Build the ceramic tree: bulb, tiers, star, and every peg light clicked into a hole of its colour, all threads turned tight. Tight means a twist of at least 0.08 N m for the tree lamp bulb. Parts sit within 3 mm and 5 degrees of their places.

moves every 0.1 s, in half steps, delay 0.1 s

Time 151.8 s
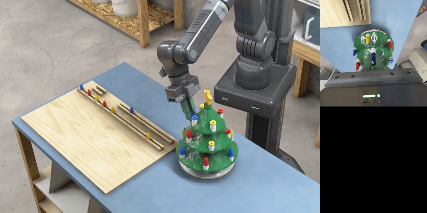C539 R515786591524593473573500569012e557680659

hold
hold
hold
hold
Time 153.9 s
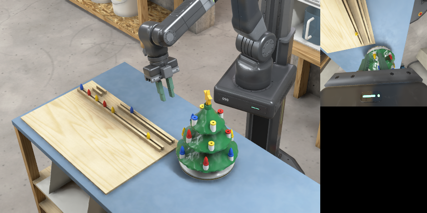C539 R491781614516596476585500552026e552679668

R425530575507524506500
R428538573507524504500
R428544571507524504500
R429550568507524504500
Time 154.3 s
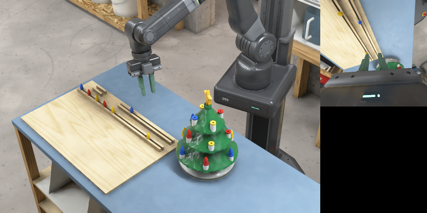C539 R474789630508597478593500536026e543681669

R433554562506524502500
R444564551504520501500
R457570536503516503500
R477560516
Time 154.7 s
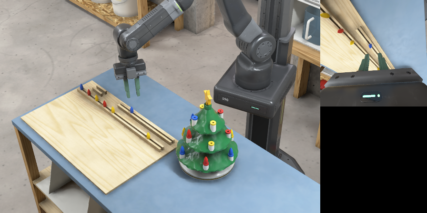C539 R461804642504598480598500521026e530688669

R495542503
R503520497
R504504499500502500500
hold
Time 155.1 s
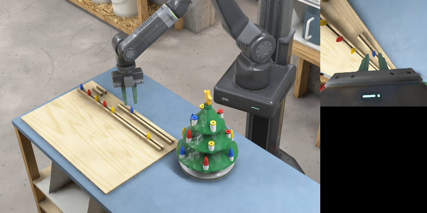C539 R460810642504598480598500519026e526690667

R502498501
hold
hold
R504498499
hold
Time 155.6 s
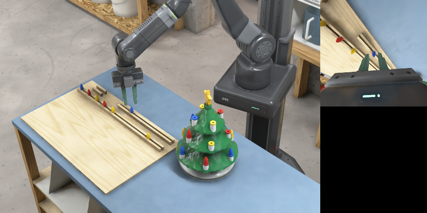C539 R460810642504598480598500519026e526690667

hold
hold
R503512497
R504528493
R504534493500498500500
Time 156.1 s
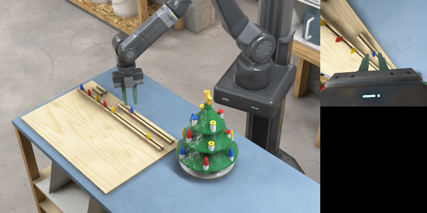C539 R460812641504598480598500519026e525692666

R504530495
R505518497
hold
hold
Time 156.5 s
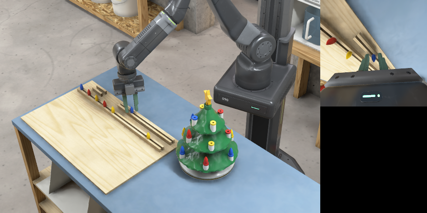C539 R460817640504598481598500520026e523694664

R502498501500500500474
hold
hold
hold
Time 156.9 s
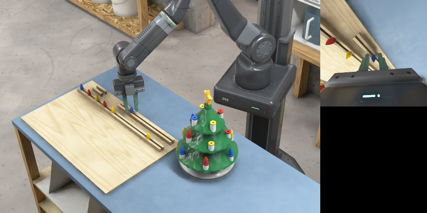C539 R460817640504598481598500520024e522694664

hold
hold
R502494501
R502480501
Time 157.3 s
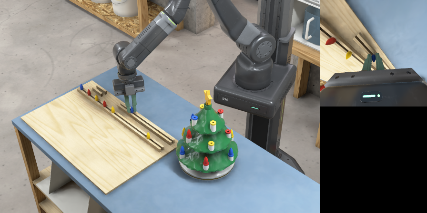C539 R460817640504598481598500520012e523694664

R506464500
R521446493499504502500
R539434486500510500500
R563430476498516499500
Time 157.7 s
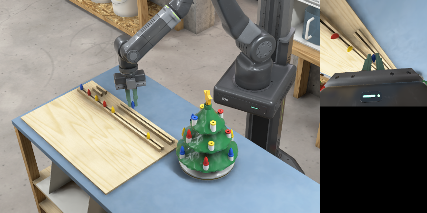C539 R464806638503598480599500516012e531688667

R579436468496520499500
R589442464496520499500
R591448465496520499500
R591450463496522499500
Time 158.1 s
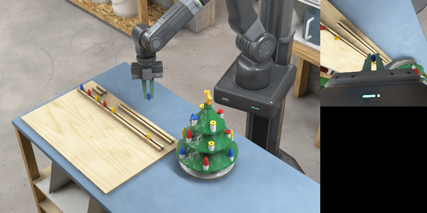C539 R483793631500597478600500501012e551678671

R593452463496524501500
R594454466494522500500
R594454466494522500500
R593458463492522500500
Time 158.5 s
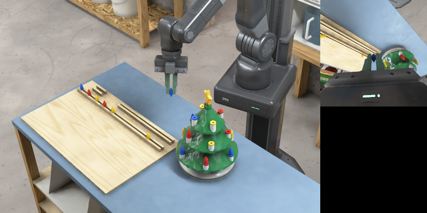C539 R503783623495597474599501483012e570673680

R592464461490522499500
R591470455491524502500
R590478446493524502500
R588486437494522500500
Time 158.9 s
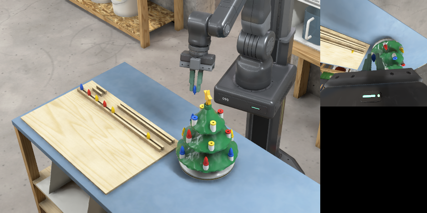C539 R524776612488595470594501465012e581672690

R579494433494522500500
R557510431494518500500
R533526432496512501500
R508530448498508499500
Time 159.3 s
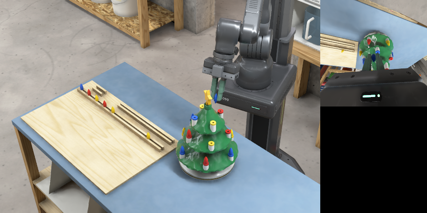C539 R537778598483593469588501453012e580672685

R495526467
R494516486
R497506497
hold
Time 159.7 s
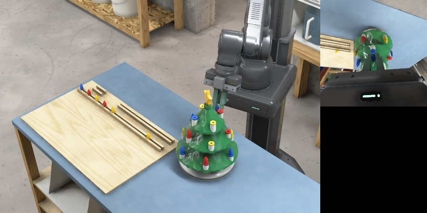C539 R536782593483593469588500452012e578673678

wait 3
R499500502
R499500504
hold
hold
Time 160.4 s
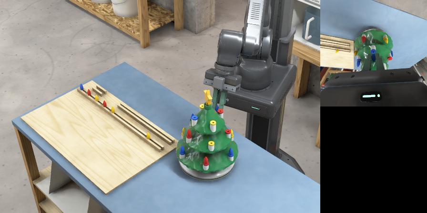C539 R536782594483593469588500452012e578673678

hold
R499506498
R499514498
R499516498
R500514500
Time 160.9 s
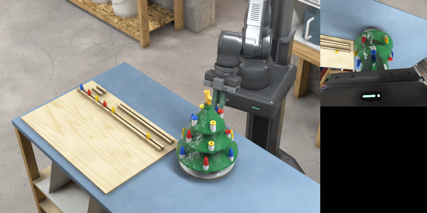C539 R535784593483593469588500452012e578673676

R500510500
R499508498
R497510495
R496512493
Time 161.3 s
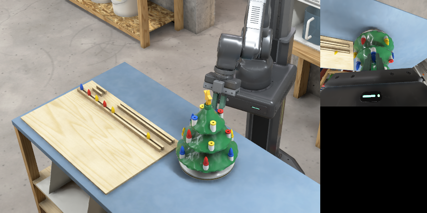C539 R535786593483593469588500452012e577673675

R494514490
R493518488
hold
hold
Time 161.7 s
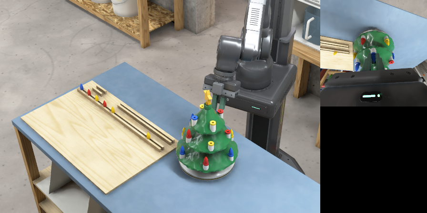C539 R535787592483593469588500452012e577673673

R499504498
R500500500500500500514
R500498500
hold
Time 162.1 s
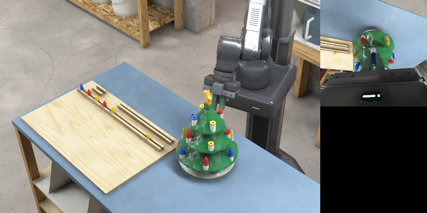C539 R535787592483593469588500452014e577673673

hold
R501498502
R506486510
R507472519
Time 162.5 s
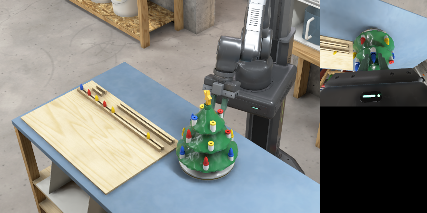C539 R535786593483594469588500452026e577673675

R501460534
R487458546500504500500
R459466557500510500500
R433480562502512499500
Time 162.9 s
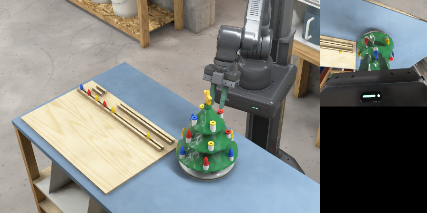C539 R533778600482593469587500450026e580672687

R416494562505514497500
R411504558504516499500
R408508555504516499500
R406512555505514497500
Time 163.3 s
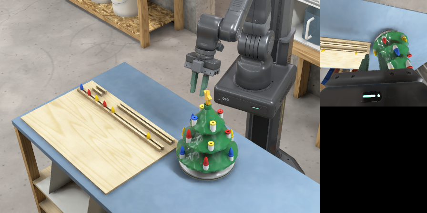C539 R515777614480594473581500441026e578672686

R406516553505514497500
R407518551505516497500
R406522547507516496500
R405528544507516496500
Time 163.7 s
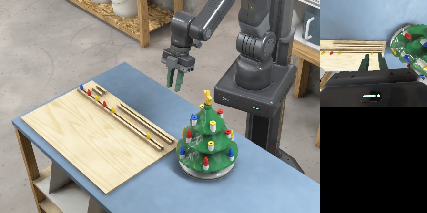C539 R495781625481596478573499432026e568673679

R405530544505516497500
R407530545505514497500
R409532545505514497500
R409532543502516499500
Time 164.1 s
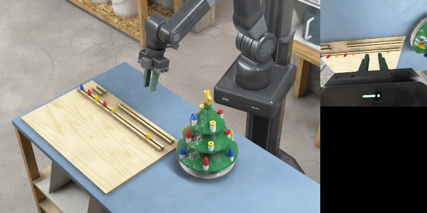C539 R474787635482597484566500424026e552678673

R409532543502516499500
R411534544502514499500
R412536542502514499500
R415540539502514501500
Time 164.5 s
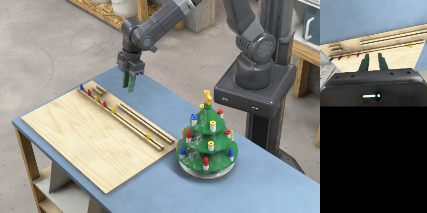C539 R451796646483598488555500417026e534685670

R423546533502512501500
R437550526500510500500
R460544516500506500500
R482534505
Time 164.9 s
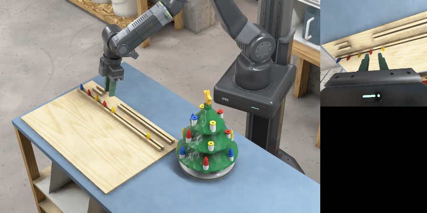C539 R437806651483598490549499413026e520694668

R496518499
hold
hold
hold
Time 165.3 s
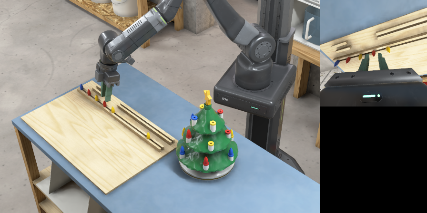C539 R436810651483598490549500413026e519695668

hold
hold
R504496501
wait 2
R504498499
hold
